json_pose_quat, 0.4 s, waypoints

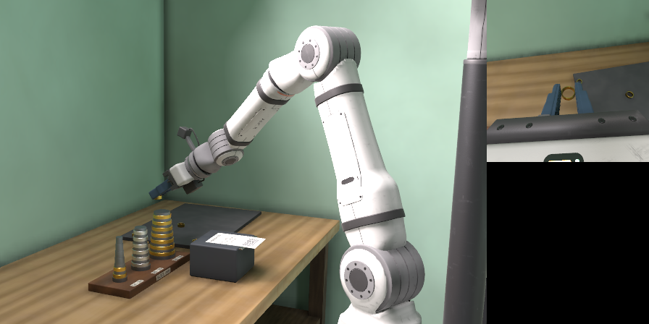R 639 -244 145, 82 -6 -57, -6 -100 1, 23. Base. Camera -77 1003 465, 36 -92 -17, -93 -37 2
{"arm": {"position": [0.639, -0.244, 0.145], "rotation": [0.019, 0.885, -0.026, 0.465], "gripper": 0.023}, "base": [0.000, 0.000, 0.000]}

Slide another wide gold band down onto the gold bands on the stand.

{"arm": {"position": [0.596, -0.083, 0.152], "rotation": [-0.046, 0.887, 0.090, 0.450], "gripper": 0.015}}
